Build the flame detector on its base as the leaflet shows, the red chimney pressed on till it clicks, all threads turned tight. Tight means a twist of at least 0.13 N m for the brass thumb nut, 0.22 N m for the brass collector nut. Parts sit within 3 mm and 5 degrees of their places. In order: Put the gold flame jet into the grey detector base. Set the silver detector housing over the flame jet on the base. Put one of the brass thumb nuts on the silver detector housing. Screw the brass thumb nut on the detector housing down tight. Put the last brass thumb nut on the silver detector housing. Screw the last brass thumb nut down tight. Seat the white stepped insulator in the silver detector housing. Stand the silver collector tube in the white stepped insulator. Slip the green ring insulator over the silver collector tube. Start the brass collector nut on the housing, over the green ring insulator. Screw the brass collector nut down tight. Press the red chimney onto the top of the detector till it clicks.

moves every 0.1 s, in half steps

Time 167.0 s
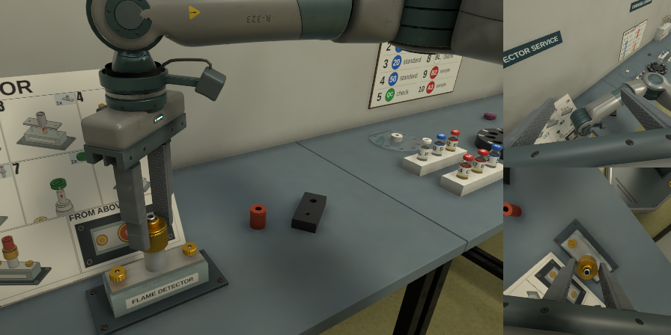C527 R470576347500600500473500404046e553505365 L476454332513555582599494488128e414475247

R503498499500486500460
R503498499500498500460
R503498499500500500490
R503498499500514500490
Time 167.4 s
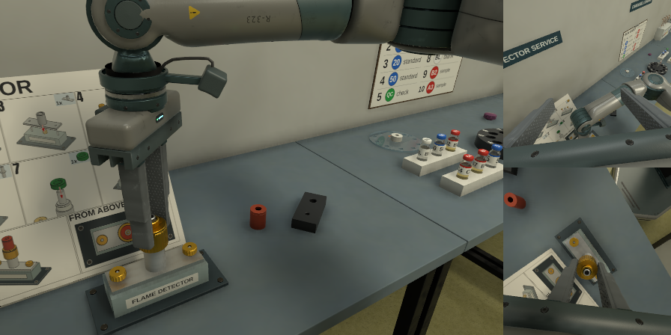C527 R470576347500600500479500402037e553505365 L476454332513555582599494488128e414475247

R503498499500556500490
R503498499500600500500
R503498499500630500500e495490497
R503498499500640500500
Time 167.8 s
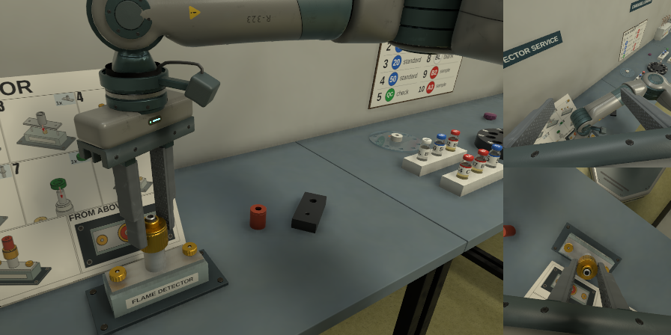C527 R470576347500600500437500422037e553504365 L476454332513555582599494488128e414475247

R503498499500642500500
R503498499500642500500
R503498499500644500500
R503498499500644500500
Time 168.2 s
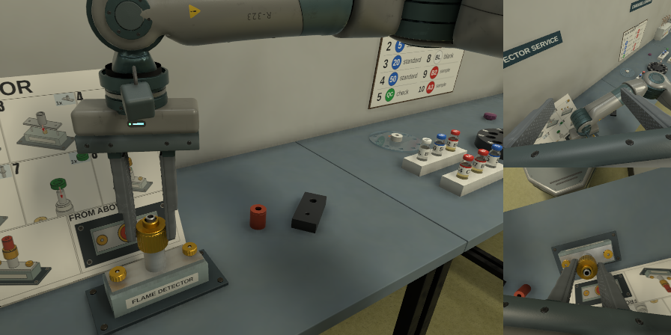C527 R470576347500600500400500495037e553503365 L476454332513555582599494488128e414475247

R504498500500644500500
R504496500500642500500
R504496500500642500500
R504496500500642500500
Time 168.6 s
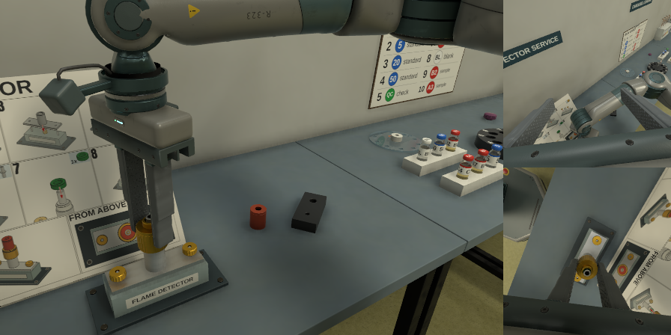C527 R470576347500600500430500572037e553502365 L476454332513555582599494488128e414475247

R504496500500642500500e493490496
R504496500500644500500
R504496500500644500500
R504496500500644500500
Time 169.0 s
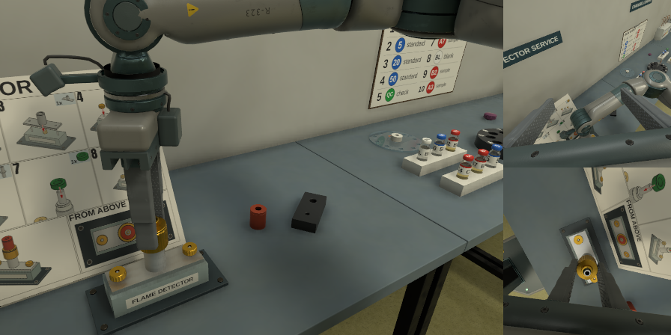C527 R470576347500600500507500600037e553500365 L476454331513555582599494488128e414474247

R505496498500642500500e497486496
R505496498500642500500
R505496498500644500500
R505496498500644500500
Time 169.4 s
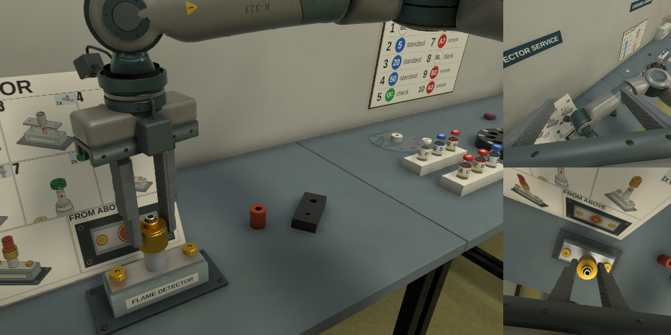C527 R470576347500600500579500561037e553498364 L476454332513555582599494488128e414475247

R504496497500644500500
R504496497500644500500
R503496499500646500500
R504496502500632500500
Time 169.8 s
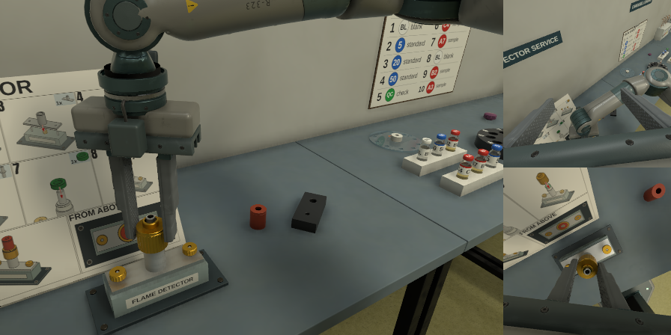C527 R470576347500600500598500481037e553496364 L476454331513555582599494488128e414475247

R504498500500588500500
hold
hold
R504498497500504500500
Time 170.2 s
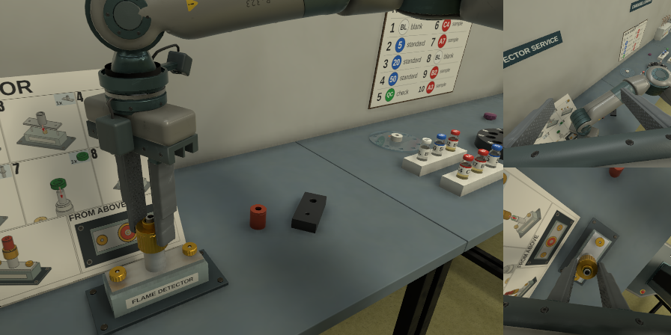C527 R470576347500600500584500446038e553495364 L476454332513555582599494488128e414475247

hold
hold
R503498499500540500500
R503498499500572500500
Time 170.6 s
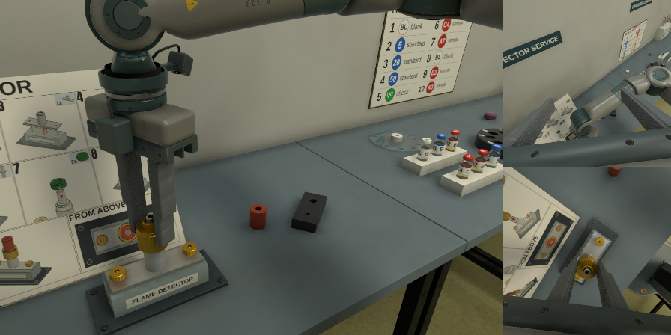C527 R470576347500600500581500442038e553495364 L476454332513555582599494488128e414475247

R503498499500570500500e496490495
hold
hold
hold
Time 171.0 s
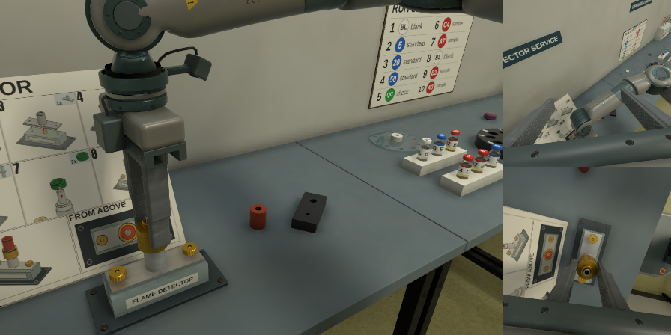C527 R470576347500600500561500421038e552493364 L476454331513555582599494488128e414475247

hold
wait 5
R501500498500502500510
R501500498500502500508
hold
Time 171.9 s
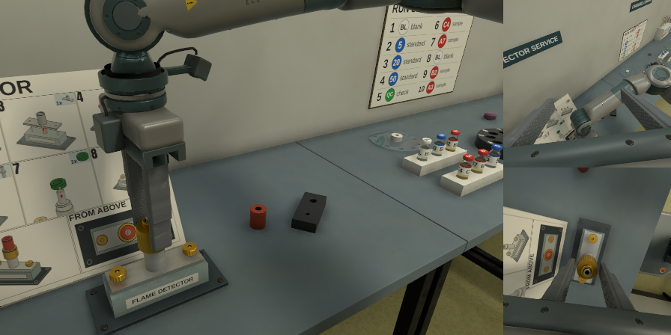C527 R470576347500600500560500420046e552493363 L476454332513555582599494488128e414475247

R503498499500500500500
R503498499500476500500
R503498499500434500500
R503498499500396500500
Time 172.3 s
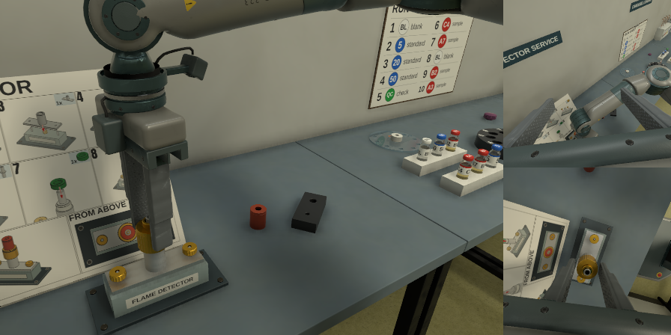C527 R470576347500600500570500429046e552493363 L476454332513555582599494488128e414475247

R503498499500376500500
R503498499500370500500
R503498499500368500500
R503498499500368500500
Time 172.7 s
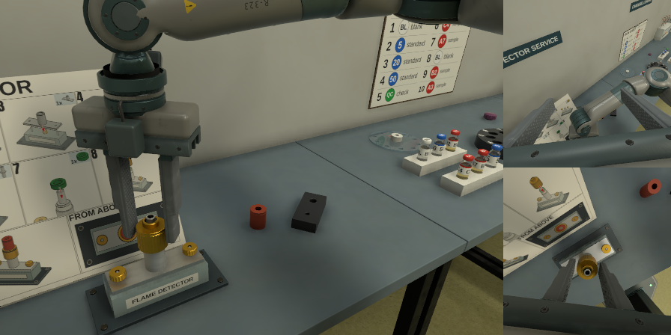C527 R470576347500600500600500496046e552496364 L476454332513555582599494488128e414475247

R503498499500368500500
R503498499500368500500
R503498499500368500500
R503498499500368500500
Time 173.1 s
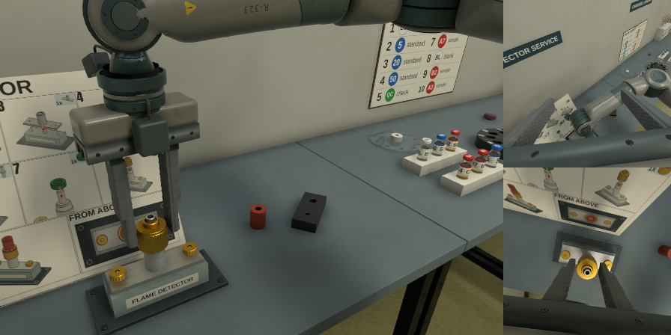C527 R470576347501600500574499567046e552499364 L476454332513555582599494488128e414475247

R503498499499368502500e497508501
R503498499499390502500
R503498499500432500500
R503498499500470500460
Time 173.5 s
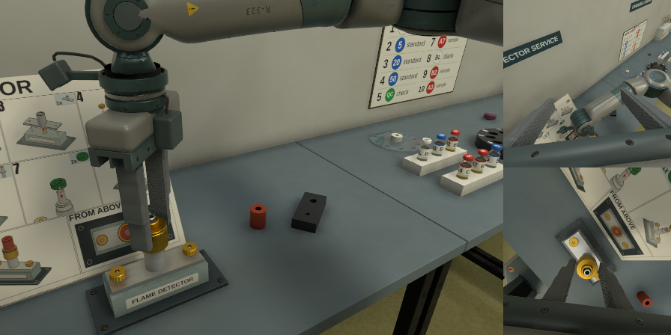C527 R470576347500600500517500599046e553499365 L476454332513555582599494488128e414475247

R503498499500492500460
R503498499500500500460
hold
R503498499500522500500
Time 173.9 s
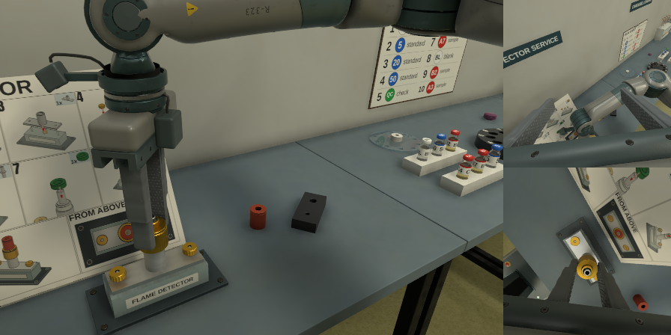C527 R470576347500600500514500599038e553499365 L476454332513555582599494488128e414475247

R503498499500558500500
R503498499500572500500
R503498499500554500500
hold
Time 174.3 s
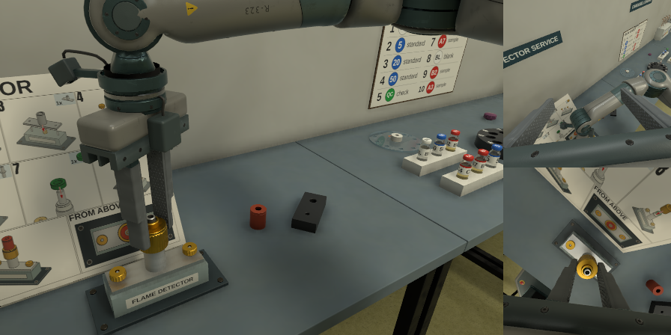C527 R470576347500600500543500590038e553499365 L476454331513555582599494488128e414475247

hold
hold
hold
R503498499502502501511
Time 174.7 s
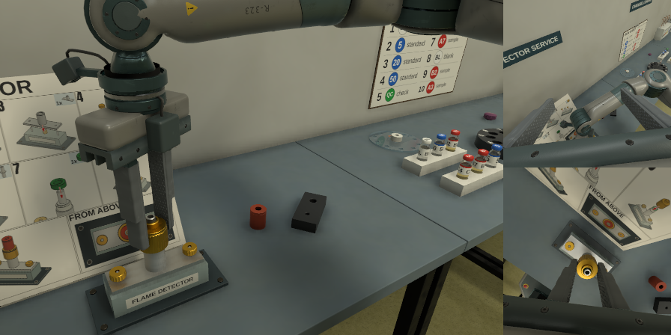C527 R470576347501600500546500589038e553499365 L476454331513555582599494488128e414475247

hold
hold
hold
R501488498
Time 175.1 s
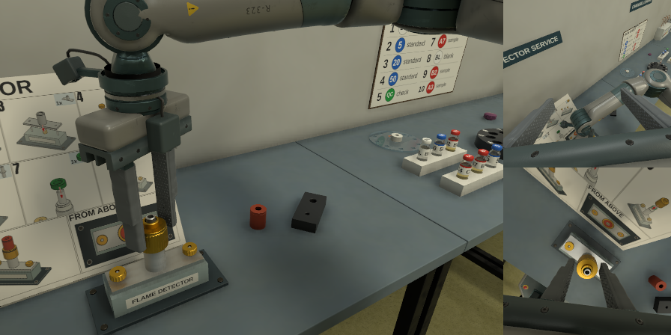C527 R470576347500600500547499588049e553499365 L476454332513555582599494488128e414475247

R501474498
R504444502
R508412506501502503500
R524402524504506509500
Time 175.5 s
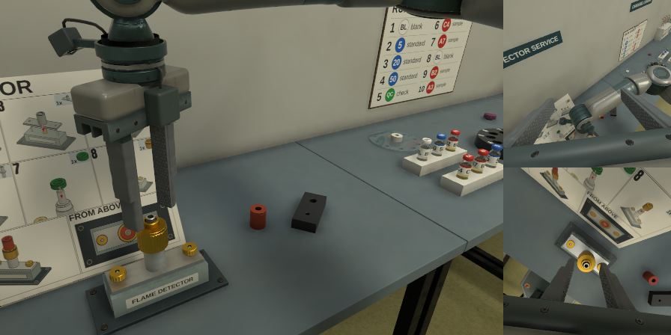C527 R470566348499600501548500588049e554495365 L476454332513555582599494488128e414475247

R545422548510514519500
R565466570516520526500
R575512585520524531500
R579546591522524532504
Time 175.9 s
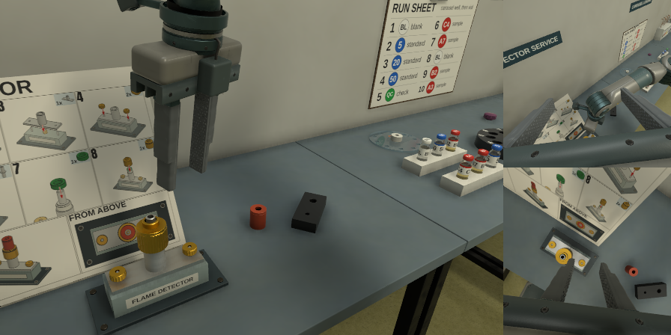C527 R480561360485598511558499582050e570490371 L476454331513555582599494488128e414475247

R579562591524524533500
R579568591526524532500e631546530
R582568590526524532500
R582568590527524530500
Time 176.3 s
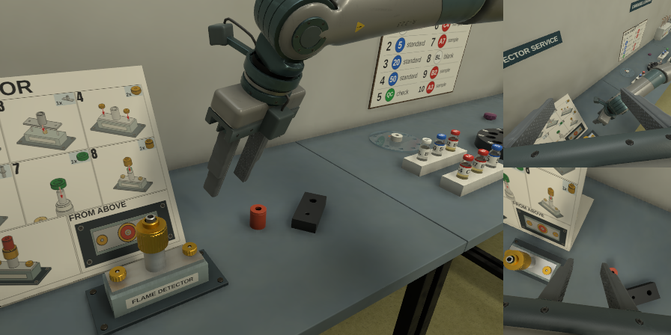C527 R494573376469591529569500573053e593497376 L476454332513555582599494488128e414475247

R581568587526524527500
R566562573525520522500
R543554547518514514500
R520538522e516532499
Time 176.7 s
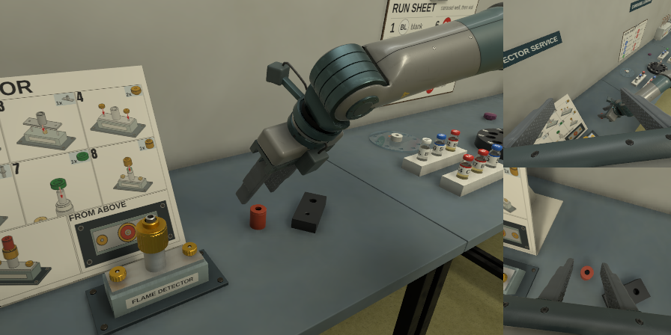C527 R504584388463582544576500565053e609509377 L477454332513555582599495488128e414475247

R506520505e500512500
hold
R501500498
hold
hold
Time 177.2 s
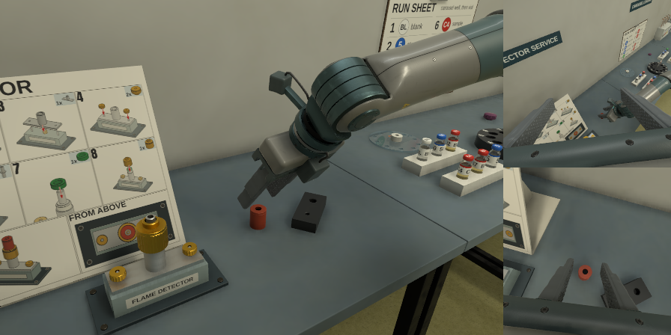C527 R505586388463582545577500564053e610510377 L476454332513555582599495488128e414475247

R501516498e494506499
R499532497e491518500
R500544496e491524500
R500546496e489530499
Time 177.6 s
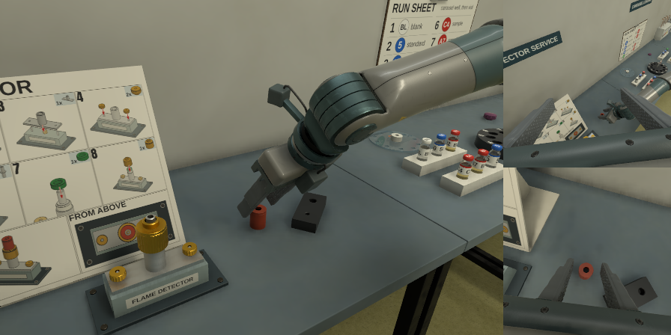C527 R505591388463582544577500564053e609512377 L476454332513555582599495488128e414474247

R501530498
hold
hold
hold
R501498498500500500460
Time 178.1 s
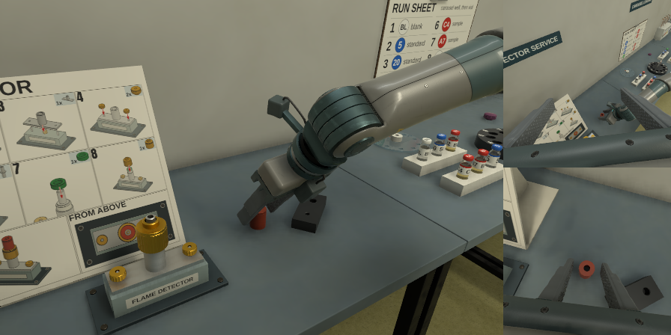C527 R505594388463582545577500564053e609514377 L476454332513555582599495488128e414474247

R501498498500500500460
R501498498500500500460
R501498498500500500490
R501494498502500501490
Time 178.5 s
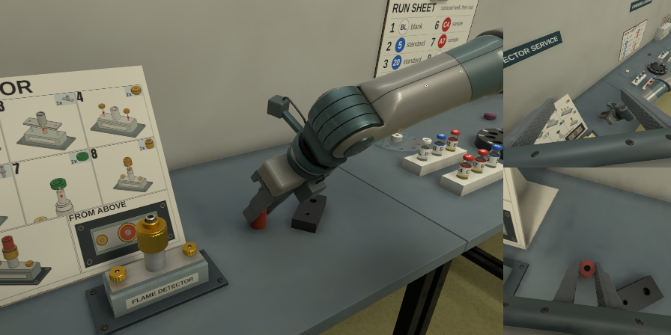C527 R505594388463582544577500564028e609514377 L476454332513555582599495488128e414474247

R501482498502500501490
R497462494
R479438475500496500500
R460420452500490500500e466454505
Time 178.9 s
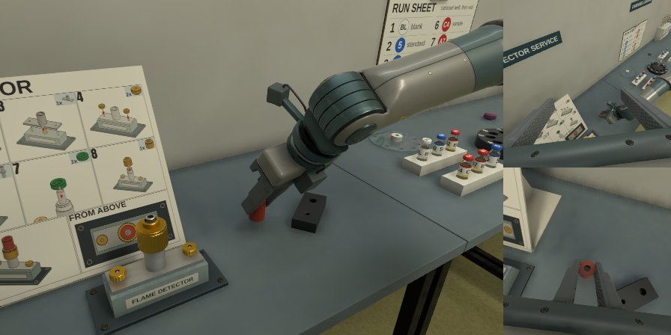C527 R503587386462581544576500565028e609512377 L477454332513555582599495488128e414474247

R436414428500482500500e443448502
R424420413500478500500e430448500
R415424404498476499500e416454497
R412428400500476500500e413454493
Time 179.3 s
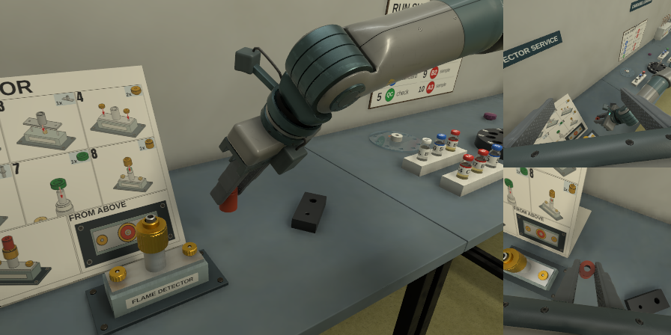C527 R490574372457581539567500574028e598504377 L476454332513555582599494488128e414474247

R412426400500476500500
R414432401500474500500
R415430404500476500500e413460481
R423438410499476502500e419462478
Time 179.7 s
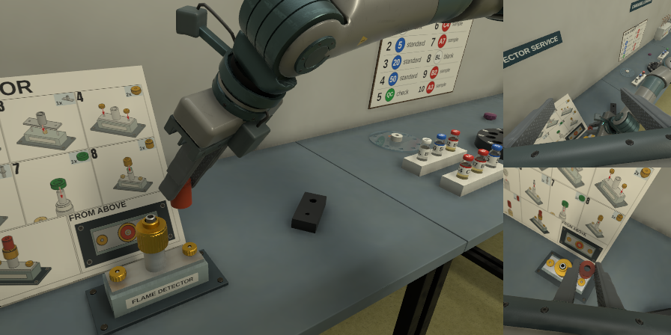C527 R475562355452581533556499583028e582496375 L476454332513555582599495488128e414474247

R441466431499482502500
R464498456
R486512479
hold
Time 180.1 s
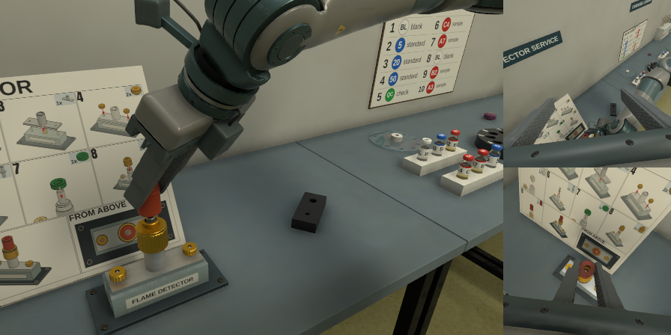C527 R468561348450581530551500586028e574494373 L476454331513555582599494488128e414474247

R502502496
hold
hold
hold
R501502498500498500500
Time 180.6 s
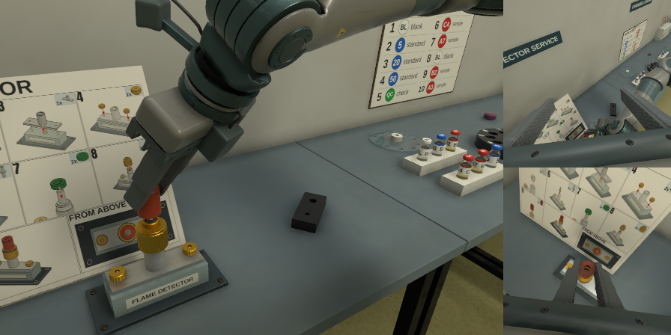C527 R468561348450581529551500586028e573494373 L476454332513555582599494488128e414474247

R501508498
R503514499
R503520499
R503522499
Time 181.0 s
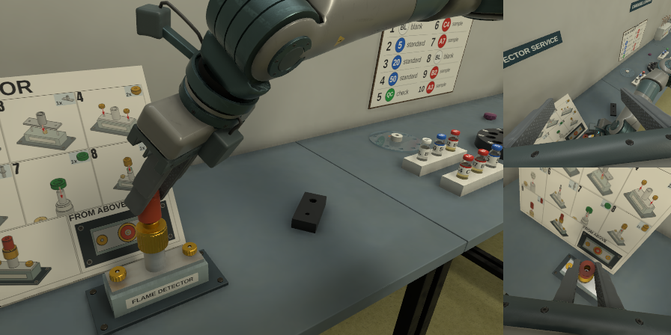C527 R468563348449581529550500587028e573496373 L476454332513555582599494488128e414474247

R503520499
R501516498
R501512498
R503518499
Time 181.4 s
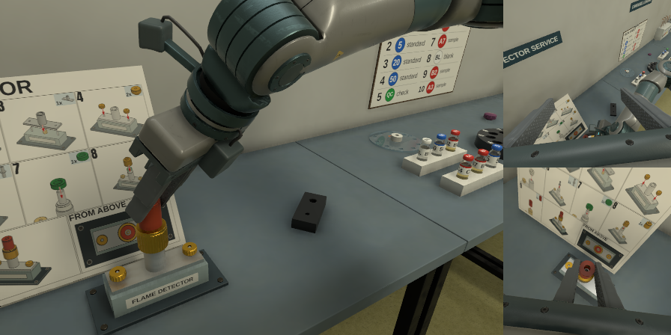C527 R468566348449581529550500587028e573498373 L476454331513555582599495488128e414474247

R503524499
R503530499
hold
hold
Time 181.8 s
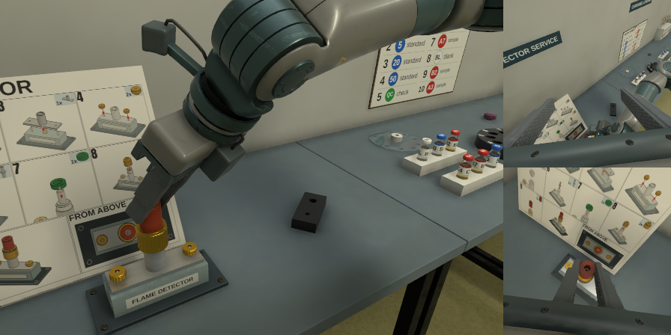C527 R468566348448580530550500587028e574499373 L477454331513555582599495488128e413474247

R503530499
Re494510499
hold
hold
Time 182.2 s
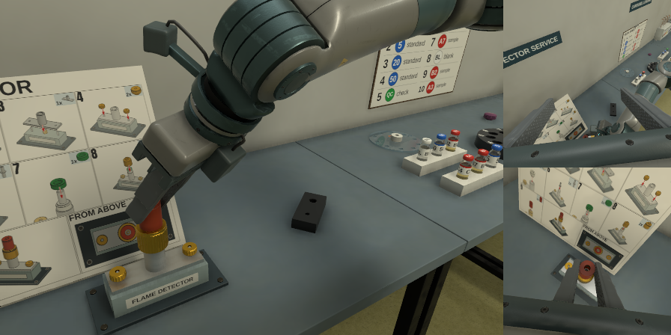C527 R468566348447580530550500587028e574499373 L477454331513555582599495488128e413474247

R503516499
R503504499
R503498499
R501494498
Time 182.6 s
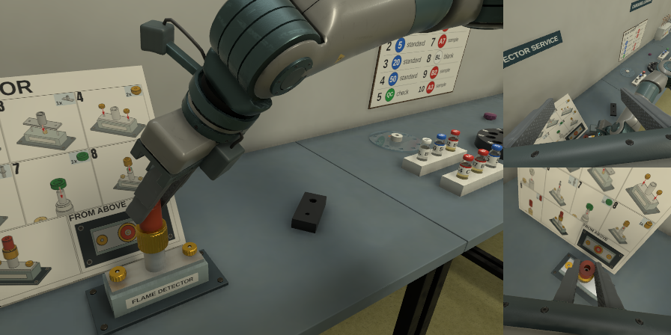C527 R468566348449581529550500587028e574498373 L476454332513555582599494488128e413474247

R501492498
hold
hold
hold
R501492498500500500525
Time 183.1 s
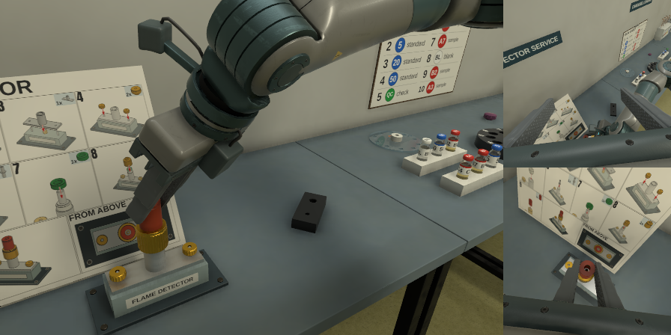C527 R468566348450581529550500587028e573498373 L476454332513555582599494488128e413474247

hold
hold
hold
R503492499
R503474499
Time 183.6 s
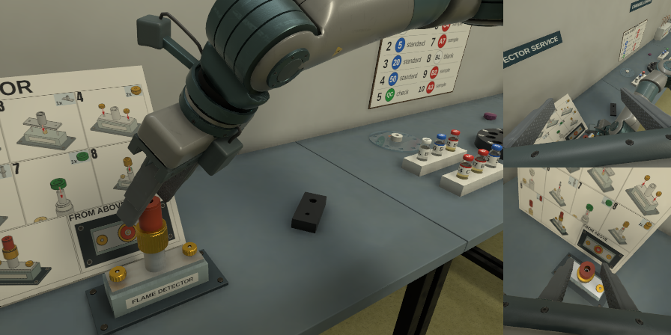C527 R468565348450581529550500587053e573497373 L476454332513555582599494488128e413474247

R507446495500500500540e506462497
R516418490500500500540e513446496
R533402481500500500540e523434494
R549400471500502500540e534432495
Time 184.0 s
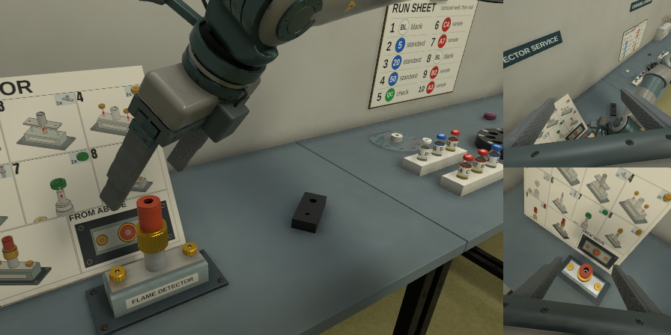C527 R470554347449581529550500587097e575489372 L476454332513555582599494488128e413474247

R555416468
R549434471500500500500
R534458482
R519478490
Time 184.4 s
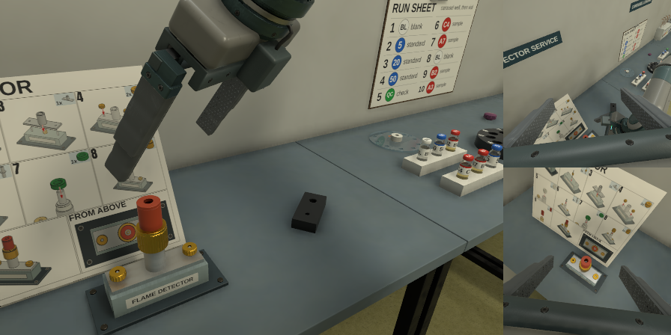C527 R478541342449581529550500587128e581480372 L476454331513555582599495488128e414474247

hold
hold
R501498498
hold
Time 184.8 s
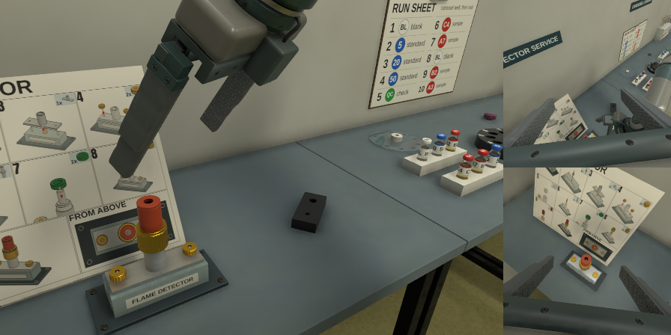C527 R479541342450581529550500587128e582479372 L476454332513555582599494488128e414474247

hold
hold
hold
hold
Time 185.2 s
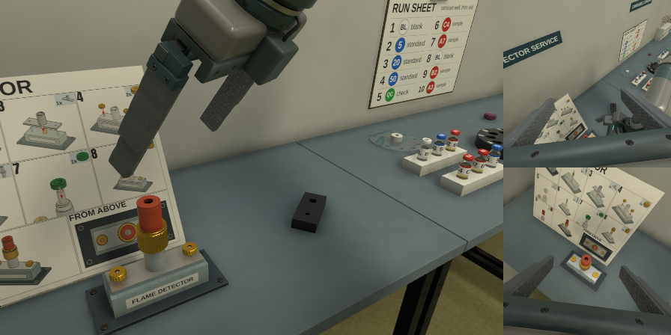C527 R479540342450581529550500587128e582479372 L476454332513555582599494488128e414474247

hold
hold
hold
hold
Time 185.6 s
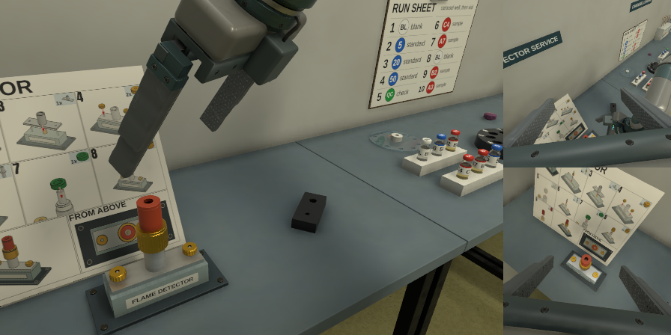C527 R479541342450581529550500587128e582479372 L476454332513555582599494488128e414474247

done
